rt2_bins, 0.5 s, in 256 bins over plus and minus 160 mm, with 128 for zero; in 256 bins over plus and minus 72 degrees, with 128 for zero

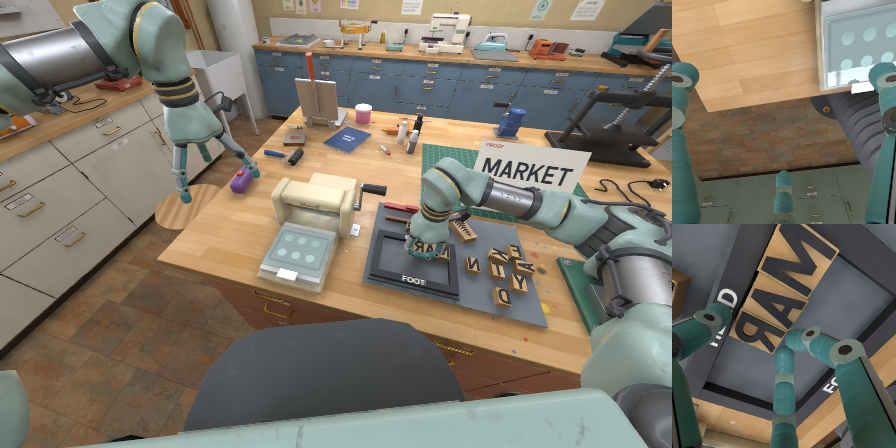R 430 -266 47, -3 -5 -100, -94 35 1, 35, tips 0 -57 147, 9 5 146, -8 5 146. L 531 217 264, 0 0 -100, 0 -100 0, 142, tips 0 82 147, 71 -41 147, -71 -41 147. Base. Camera 105 -7 560, 66 -6 -75, -9 -100 0

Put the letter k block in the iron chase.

0 122 100 149 129 128 147 192 128 128 128 128 128 128 128 128 128 128 128 128 128 128 128 0 128 128 128 128 128 128 128 128 128 128 128 128
